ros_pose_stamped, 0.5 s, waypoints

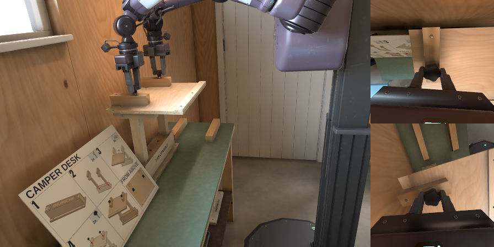R 625 -133 386, 0 0 -100, -98 20 0, 37. L 620 130 387, 0 0 -100, -11 -99 0, 36. Base. Camera 166 986 609, 29 -88 -37, -96 -27 -9
right_pose: {position: {x: 0.6254, y: -0.1328, z: 0.3863}, orientation: {x: -0.631, y: 0.776, z: -0.001, w: 0.002}}
right_gripper: {position: 0.0370}
left_pose: {position: {x: 0.6200, y: 0.1303, z: 0.3866}, orientation: {x: -0.998, y: 0.057, z: -0.001, w: 0.002}}
left_gripper: {position: 0.0365}
base: {forward: 0.0000, left: 0.0000, turn_left: 0.000}

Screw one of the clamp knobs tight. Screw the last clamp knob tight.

right_pose: {position: {x: 0.6248, y: -0.1316, z: 0.3856}, orientation: {x: -0.135, y: 0.991, z: -0.001, w: 0.000}}
right_gripper: {position: 0.0342}
left_pose: {position: {x: 0.6213, y: 0.1317, z: 0.3848}, orientation: {x: -0.818, y: 0.575, z: 0.003, w: 0.000}}
left_gripper: {position: 0.0340}
base: {forward: -0.0001, left: 0.0001, turn_left: 0.000}
